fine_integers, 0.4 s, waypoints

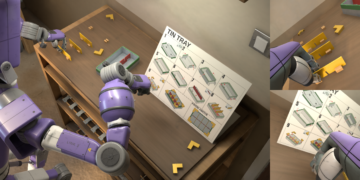R 497 -287 149, 0 0 -100, 95 -31 0, 0, tips 21 44 80, 17 48 124, 6 44 74, -10 40 66. L 458 229 43, 6 0 -100, -100 -3 -6, 0, tips 15 -39 125, 24 -53 126, 6 -53 126, -10 -41 66. Base. Camera -17 -835 1184, 40 44 -80, 73 -68 -1
49710,-28712,14865,-25374,-18448,2,0,2111,4416,8016,1733,4785,12421,592,4356,7424,-1022,4003,6593,45801,22941,4277,-22175,21574,-647,0,1519,-3863,12491,2406,-5291,12598,644,-5337,12620,-1021,-4051,6563,0,0,0

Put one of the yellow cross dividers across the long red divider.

49707,-28711,14864,-25375,-18448,2,0,2186,4402,8065,1691,4721,12442,569,4305,7420,-1023,4003,6586,46186,22335,7829,-22179,21576,-639,0,1616,-5105,12027,2279,-4819,12274,545,-4772,12176,-1021,-4055,6141,-25,-11,0
